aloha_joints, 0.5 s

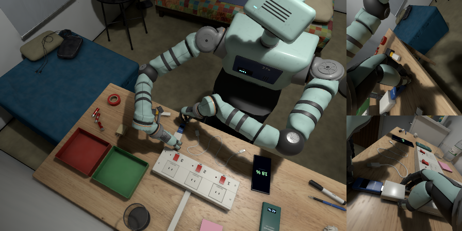R joints 54 53 -25 93 131 -103 2, 513 -193 15, -33 9 -94, 28 96 -1, 23, tips 4 22 103, 22 61 106, 5 56 105. L joints 100 17 -79 100 78 -62 37, 397 -193 17, 14 1 -99, -3 100 1, 0, tips 12 -36 105, 20 -41 105, 6 -44 106. Torso joints 118. Camera 856 -23 881, -45 -23 -86, -46 89 0
[1.738, 0.291, -1.384, 1.742, 1.354, -1.082, 0.641, 0.00, 0.012, -0.036, 0.105, 0.020, -0.041, 0.105, 0.006, -0.044, 0.106, 0.945, 0.934, -0.435, 1.620, 2.286, -1.796, 0.028, 0.29, 0.004, 0.022, 0.103, 0.022, 0.061, 0.106, 0.005, 0.056, 0.105, 0.118]

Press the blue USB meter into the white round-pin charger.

[1.734, 0.300, -1.375, 1.688, 1.374, -1.061, 0.592, 0.00, 0.013, -0.039, 0.104, 0.020, -0.041, 0.105, 0.005, -0.042, 0.105, 0.943, 0.933, -0.433, 1.620, 2.284, -1.795, 0.024, 0.10, 0.011, 0.050, 0.092, 0.018, 0.041, 0.100, 0.004, 0.044, 0.099, 0.118]
